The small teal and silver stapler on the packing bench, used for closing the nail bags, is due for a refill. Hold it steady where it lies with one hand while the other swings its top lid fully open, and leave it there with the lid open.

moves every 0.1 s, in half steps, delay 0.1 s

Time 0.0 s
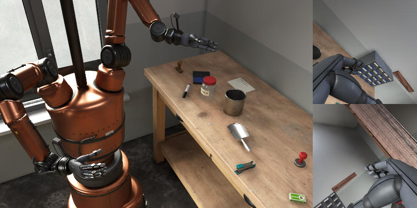C538 R452687416592485535531475408080t513490603i518589604m503590605r489590602e371639449 L548632519565490425429457444081t513510603i518411604m503411605r489410602e455593590

hold
Lm500501500
Li498500500m500516499r500509501
Li496500500m500537488r500536496
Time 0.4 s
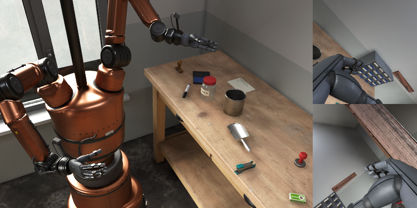C538 R452687416592485535531475408080t513490603i518589604m503590605r489590602e371639449 L548632519565490425429457444081t513510603i518411604m503411605r489410602e455593590

Li496500500m501547468r502554473
Li497500500m502536463r502545457
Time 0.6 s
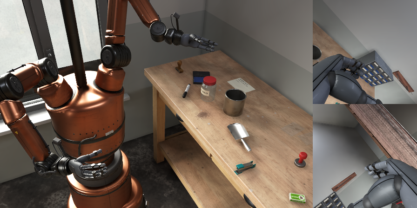C538 R452687416592485535531475408080t513490603i518589604m503590605r489590602e371639449 L548632519565490425429457444073t513510603i515411604m503437600r489433602e455593590

Lm501517472r502522462
Lr501504480
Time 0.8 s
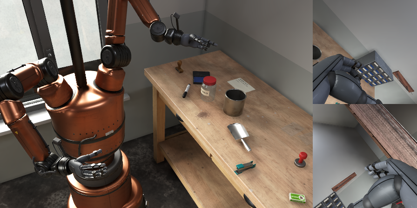C538 R452687416592485535531475408080t513490603i518589604m503590605r489590602e371639449 L548632519565490425429457444061t513510603i513411604m505461573r491466570e455593590

Lm500502494r500501493
Lm500500496r500500496
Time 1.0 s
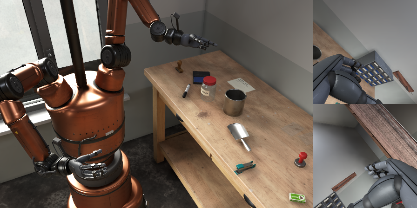C538 R452687416592485535531475408080t513490603i518589604m503590605r489590602e371639449 L548632519565490425429457444060t513510603i513411604m505464566r492467560e455593590

Rt506503501i500503499m500501500 Lr500499496
Rt531522501i501508497m500508499r500503499
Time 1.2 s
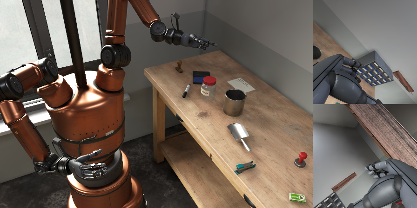C538 R452687416592485535531475408080t513490603i518589604m503590605r489590602e371639449 L548632519565490425429457444060t513511603i513411604m505464563r491467557e455593590

Rt549548489i503521488m500519496r499511496 Lr500499499
Rt543570472i504527481m500530487r497524487
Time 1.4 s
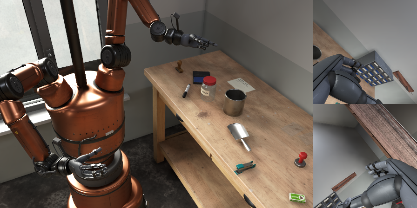C538 R452687416592485535531475408080t531500605i518593602m503594605r489591602e371639449 L548632519565490425429457444061t513511603i513411604m505463562r492466555e455593590

Rt511576460i504523481m500529483r496526483
Rt489555468i502514486m500516489
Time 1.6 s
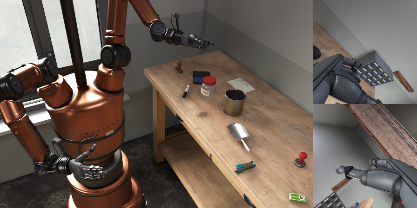C538 R452687416592485535531475408057t566543588i521612591m503614598r488607595e371639449 L548632519565490425429457444061t513511603i513411604m505463562r491466556e455593590

Ri501505494m501508492r498510491
Rt488510496m501505495r499504495
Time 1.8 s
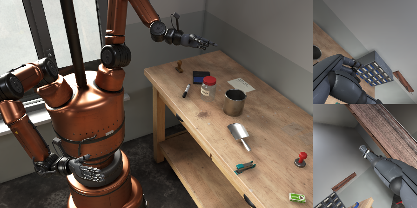C538 R452687416592485535531475408029t557580566i522618584m503625590r486618585e371639449 L548632519565490425429457444061t513511603i513411604m505463562r491466556e455593590

Rt492504499 Lt500499500i500501500
R504500502498500501500m500502498 L502500499502502499500t500488501i500511501
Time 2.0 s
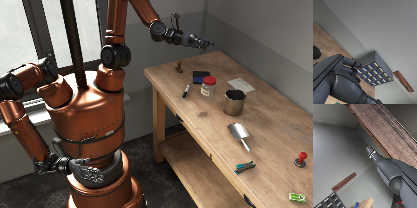C538 R452687416592485535531475408025t551585564i522618585m504628586r485621583e371639449 L548632519565490425429457444061t513511603i513411604m505463562r491466556e455593590

R511498507497500502500t497502499 L504502495508504498500t500488501i500514501
R523498514492500507500 L511504487516508495500t500486501i500515501
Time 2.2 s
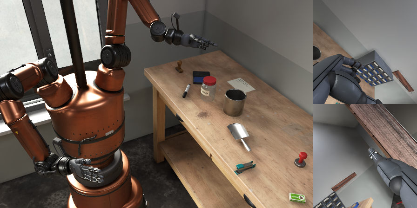C538 R452687417592486536531474409024t547586564i522618585m504629586r485621582e371639449 L549632519564490424428458445051t513504604i513418605m505463562r491466556e455593590

R537498522487498510500t500501499 L515508479524514490500t500488500i500513500
R544498527484498512500 L520510474531518489500t500487500i500512500
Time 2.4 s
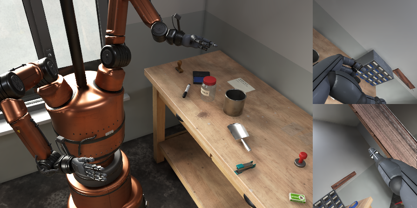C538 R455687419593490536532472410023t547587563i522618585m504629586r485621582e372638449 L550633517561494421425464444039t513497605i513427605m505463562r491466556e456593589

R545498529484498512500t501500500 L519512473532520490500t500494500i500505500
R545498529484500512500t499500500 L519512473531520489500t501482497i501517497m501500498r500500498
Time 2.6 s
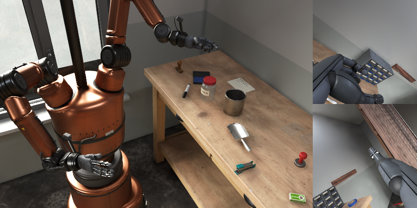C538 R460687422593497537534468412023t547587563i522618585m504629586r485621582e375637450 L552634513555501417420473446028t513489605i513434605m505463562r491466556e459593587

R545498529484500512500t499500500 L519512473531518489500t500498500i500502500m501500500r501500500
R545500529484498512500t498501500 L519510473531518489500t500501500i500501500r500500501
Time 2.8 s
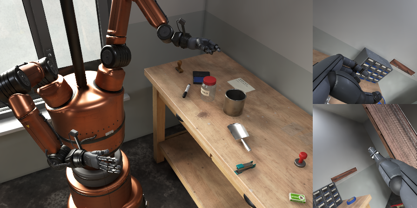C538 R465687425593503537536464414024t548587563i522618585m504629586r485621582e377635451 L554636510549509413415483450017t513482604i513442604m505463561r491466555e462593585

R545500529484498512500t499501500 L520512474531518489500t499504501i499494501m500500501r500500501
R545502529484498512500t501500500 L518512475531518489500
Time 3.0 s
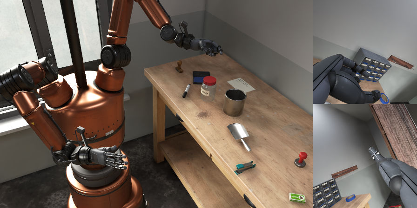C538 R470687428592509538538461416023t546587563i522618585m504629586r485621582e380634452 L556637507544517412411492455021t513485604i513439605m506464562r492466556e464592583

R545502529484500512500t501500500 L517512474531520489500
R545502529484500512500t501500500 L519512473531520489500
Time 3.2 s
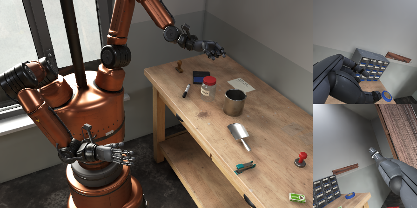C538 R475688431591516538541457419023t547587563i522618585m504629586r485621582e383632453 L557639504538526411408501461022t512485605i513437605m505463562r492466556e467593581

R545502529484498512500t501500500 L519512473531518489500
R545502529485498514500 L516514472531518489500
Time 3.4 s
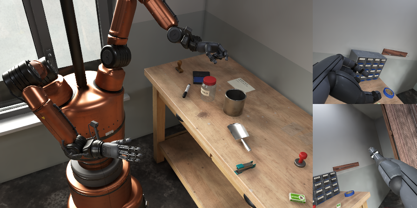C538 R480688434590522537543454422023t547587563i522618585m504629586r485621582e386631454 L559641501533534412406509468022t512485605i513437605m505463562r492466556e469593579

R547504528485500514500e537486520 L516514472532518488500
R545504529484500512500t499500500 L519514473532518488500
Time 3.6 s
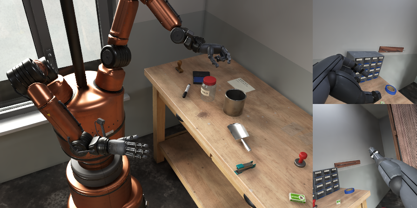C538 R485689437589529536546452425024t548587563i522618584m504629586r485621582e390630456 L561643498528544415404517477022t512485605i513437605m505463562r492466556e472593577

R545504529482498513500 L519514473532518490500
R545504529482498513500 L516516472532520490500
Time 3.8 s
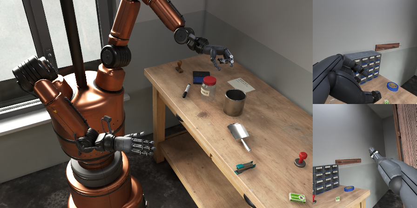C538 R490690440587535534548450428024t547587563i522618584m504629586r485621582e394629458 L563645495525553419404524486022t512485605i513437605m505463562r492466556e474594575

R545504529484498512500 L515516470531520489500
R545506529484500512500i500502497 L516514472531518489500
